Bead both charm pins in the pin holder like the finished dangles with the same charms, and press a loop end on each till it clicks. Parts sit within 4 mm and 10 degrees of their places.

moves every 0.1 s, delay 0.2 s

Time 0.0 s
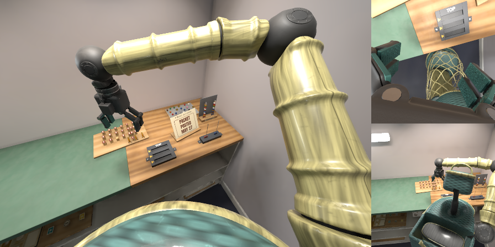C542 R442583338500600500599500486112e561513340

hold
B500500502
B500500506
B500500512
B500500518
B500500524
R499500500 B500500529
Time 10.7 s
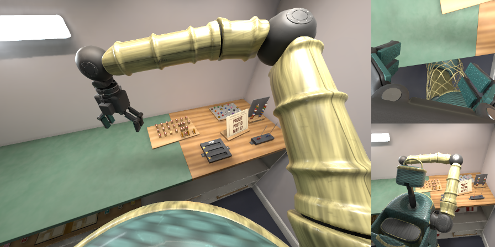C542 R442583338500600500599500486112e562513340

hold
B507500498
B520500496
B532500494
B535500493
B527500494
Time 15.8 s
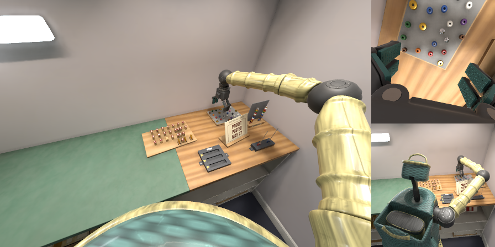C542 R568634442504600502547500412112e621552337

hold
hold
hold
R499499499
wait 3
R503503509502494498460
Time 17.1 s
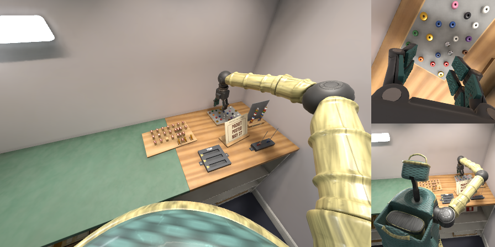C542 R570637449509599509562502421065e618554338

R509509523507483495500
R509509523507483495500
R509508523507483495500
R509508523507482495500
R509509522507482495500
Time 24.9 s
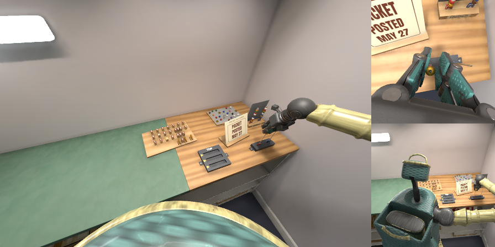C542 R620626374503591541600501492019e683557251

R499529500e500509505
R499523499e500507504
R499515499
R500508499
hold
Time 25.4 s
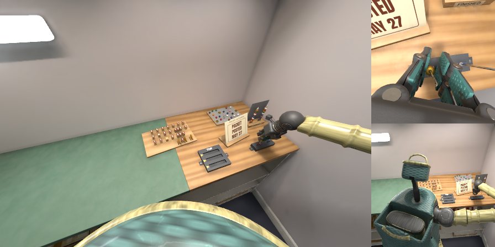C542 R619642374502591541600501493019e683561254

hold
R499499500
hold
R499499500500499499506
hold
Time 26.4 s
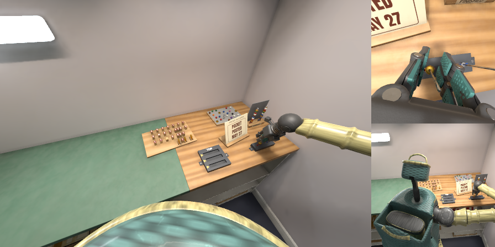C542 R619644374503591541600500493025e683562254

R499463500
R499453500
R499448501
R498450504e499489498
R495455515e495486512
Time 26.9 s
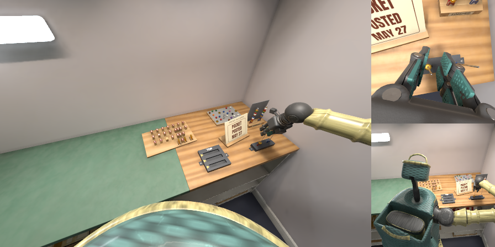C542 R620627374503591541600500493025e683558251

R492460527
R490463536500499500500
R489467540
R487473544500499500500
R486483548500498500500
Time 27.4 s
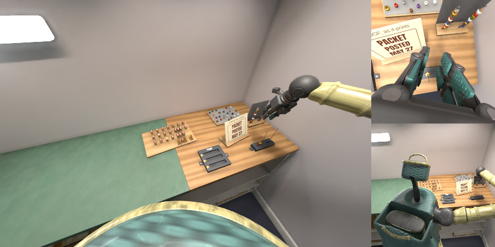C542 R617605386502591541600501494025e680549259

R486493552
R486500553501499499500e476493546
R485504552501499499500
R485505552501499500500
R486505553501499500500
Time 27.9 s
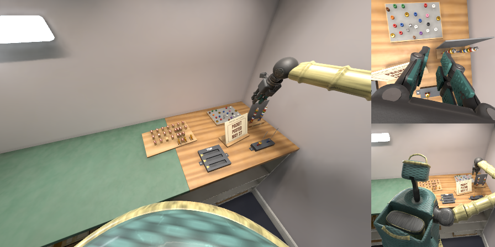C542 R609598413501592540600500497025e668539283

R486505553
R485505553501499499500
R486505552
R486505552501499500500
R486505552502499500500
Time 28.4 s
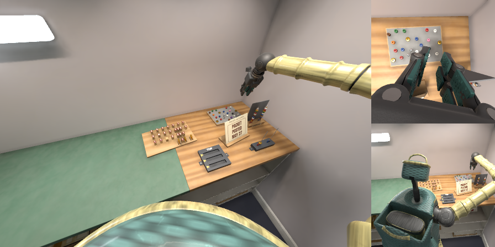C542 R602601442500592539600500499025e651538307

R486509552502499499500
R487514550501498499500
R488525542
R492536533
R496546519
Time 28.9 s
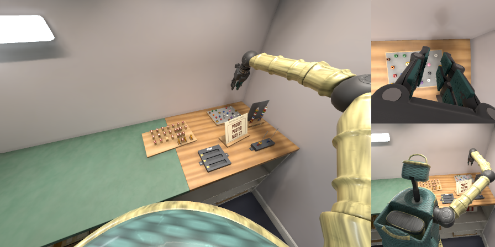C542 R595605467499592540600501501025e630545329

R499552509
R500555502
R500553500
R501545499501500500500
R500536499
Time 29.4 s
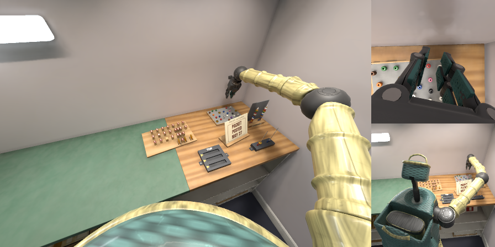C542 R593632477499592540600500501025e620559338

R500525499
R499516500
R500508499
hold
hold
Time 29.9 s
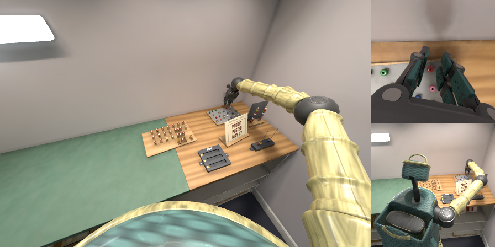C542 R593647477499591540600500501025e620568339

hold
R500509501
R501518501
R501519500
R500513500
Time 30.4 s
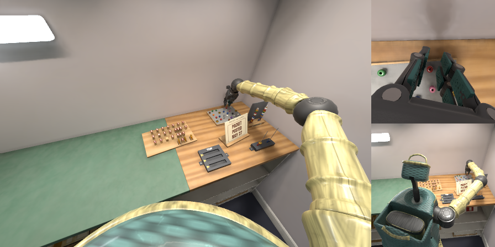C542 R593650477499591540600500501025e620569340

R499506499
hold
hold
hold
R500499500500500500488
R500499500
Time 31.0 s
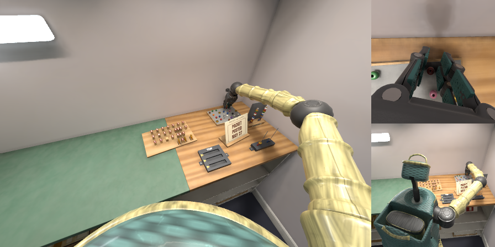C542 R593655477499591541600500501025e619573340

hold
hold
R500498500
R500489500
R499477500
R499463499
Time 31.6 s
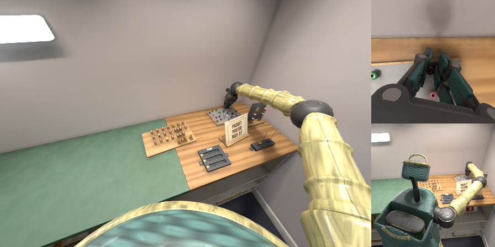C542 R593655477499591541600500501015e619573340

R499454499
R500447500
R499446500
R500446499
R500447495
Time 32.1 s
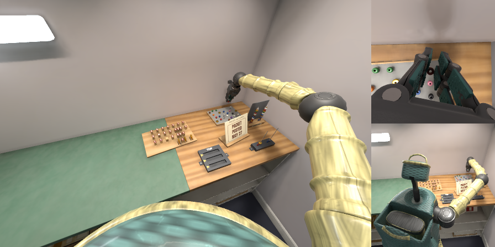C542 R593635477499591541600500501015e621562338

R503452486
R507458476
R511471464500501500500
R513482455
R513492449499501500500
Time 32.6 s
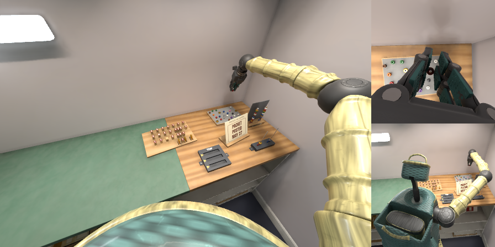C542 R595608471499591541600500501015e627548332

R514497447499501500500
R514499447499501501500
R514499447499501501500
R514499447499501500500
R513499447499501500500
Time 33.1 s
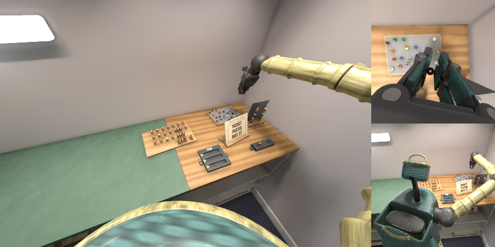C542 R602602445500591542600500499015e648540311

R513499447
R514499447498502500500
R514499447e527508457
R514500447499501501500
R514505448499501501500
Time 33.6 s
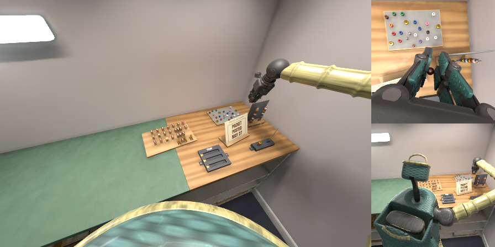C542 R609601417502591541600500497015e665539288

R513510449
R511518452499501500500
R511524457499501500500
R509525465499501500500
R507523472499501500500
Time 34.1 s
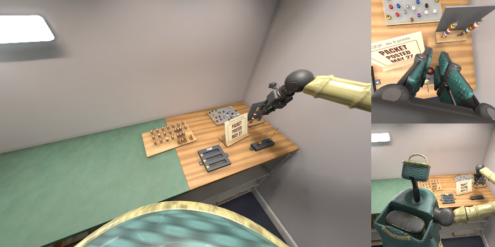C542 R616605389502591541600500495015e678546263

R504517481
R502511487
R501505494
R500502498
R499500500
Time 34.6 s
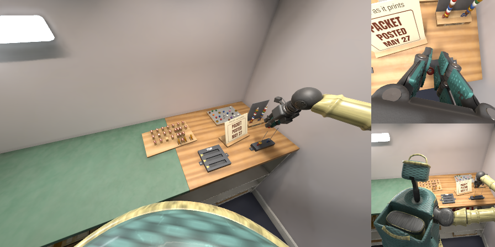C542 R620615376503591541600500493015e682554251

hold
R499500500
R499504498
R498509496
R498510497
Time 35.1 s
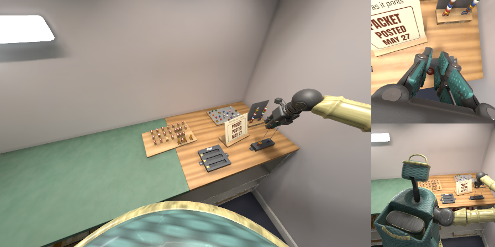C542 R620616375503591541600500493015e682554251

R499508499
R499507500
R499508499
R499515499
R499524499
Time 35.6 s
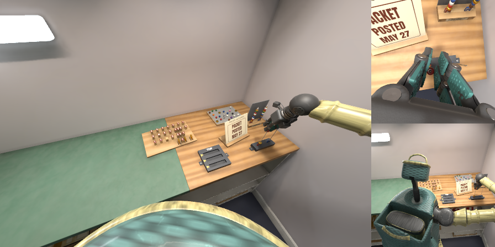C542 R620621374503591541600500493015e683555251

R499531500e501510504
R499532500e501511504
R500532500
R500529500
R499522499
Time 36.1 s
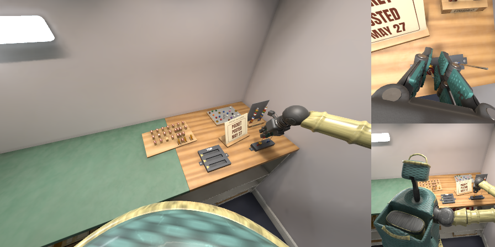C542 R619636374503591540600500493015e683559252

R499515499
R499507499
hold
hold
hold
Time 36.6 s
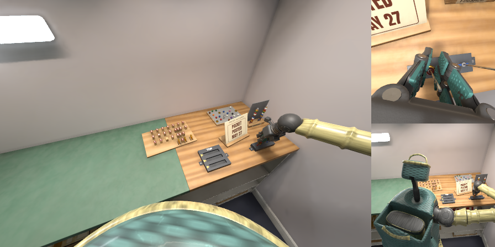C542 R619645374503591541600500493015e683561255

R500500500500500500509
hold
hold
R499499500
hold
hold
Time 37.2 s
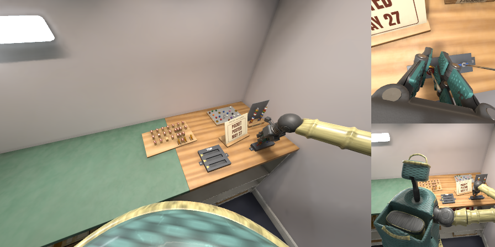C542 R620645374503591541600500493015e683561254

R499498500
R499489500
R500477500
R500463500
R499453500
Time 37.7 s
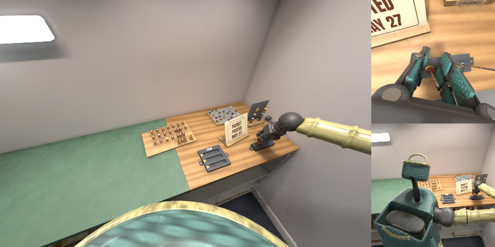C542 R619642374503591541600500493025e683561254

R498449501e500490494
R498451504e498490500
R497456515500501500500
R495461527500502500500
R494464536500503500500
